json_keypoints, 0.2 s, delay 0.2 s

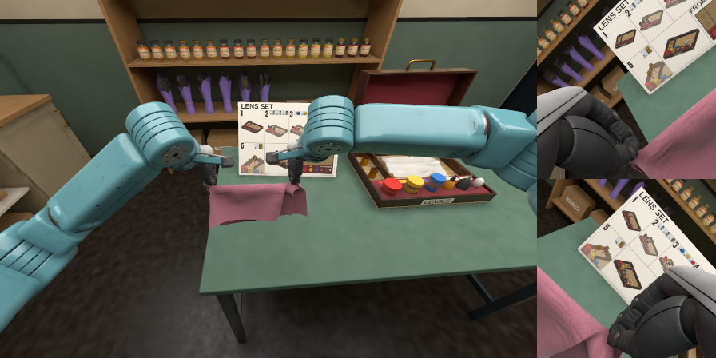R 505 -103 252, -1 0 -100, 100 0 -1, 0, tips 18 43 123, 21 51 125, 6 46 125. L 505 105 251, 0 0 -100, -100 0 0, 0, tips 17 -54 120, 21 -60 125, 5 -51 124. Base. Head -5 42. Camera 135 -6 594, 74 -6 -67, -9 -100 0
{"right": {"points": [505.4, -103.3, 371.8, 494.7, -103.2, 251.8, 514.7, -103.1, 251.7], "thumb": [18.5, 42.5, 123.2], "index": [20.8, 50.9, 125.4], "middle": [6.5, 46.1, 124.5]}, "left": {"points": [504.7, 105.6, 370.8, 494.8, 105.2, 250.8, 514.8, 105.2, 250.8], "thumb": [17.0, -54.0, 119.7], "index": [20.8, -60.2, 125.0], "middle": [4.7, -50.7, 123.8]}, "base": [0.0, 0.0, 0.000], "head": [-0.086, 0.734]}

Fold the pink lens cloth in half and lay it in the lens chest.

{"right": {"points": [502.1, -104.6, 372.3, 492.7, -104.6, 252.3, 512.7, -104.5, 252.4], "thumb": [18.8, 67.2, 110.7], "index": [19.5, 31.9, 116.3], "middle": [5.1, 38.4, 119.9]}, "left": {"points": [501.4, 104.5, 372.5, 491.9, 104.3, 252.5, 511.9, 104.4, 252.5], "thumb": [18.2, -69.2, 111.3], "index": [19.9, -43.3, 118.4], "middle": [5.0, -44.7, 120.4]}, "base": [-74.0, -35.1, -0.003], "head": [-0.084, 0.733]}
